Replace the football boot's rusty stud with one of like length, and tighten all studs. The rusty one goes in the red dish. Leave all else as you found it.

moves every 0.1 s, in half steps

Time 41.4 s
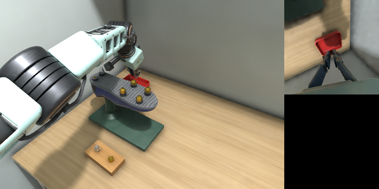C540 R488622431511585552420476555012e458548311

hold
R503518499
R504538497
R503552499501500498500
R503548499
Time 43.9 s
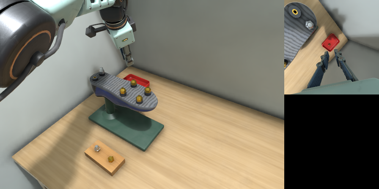C540 R482593414509590542461465585024e460521300

R467440415474566532500
R464450409471570530500
R464456405469572529500
R465466403470572523500
R465476398472576519505
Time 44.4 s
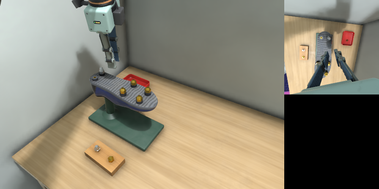C540 R473581389504599514530485594024e453507294

R464488396478578516500
R468500393487578511509
R467512390489580508500
R468520398490580506504
R472536411491580504500
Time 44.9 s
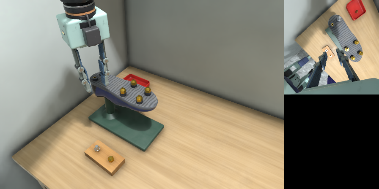C540 R464583361501600503587498549038e445490278

R477550423494580503500
R481560445495580502500
R488570462496580503500e495500502
R492582476497580501500e503510515
R498590483500580500500e501516528
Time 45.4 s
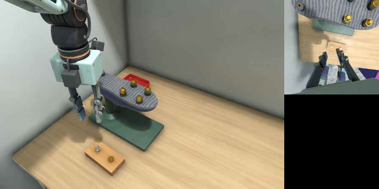C540 R460600350500600500599500483038e441487276

R497590489500576500500
R497586492500568500500
R498572495500542500500
R499556497500516500500
R499534497
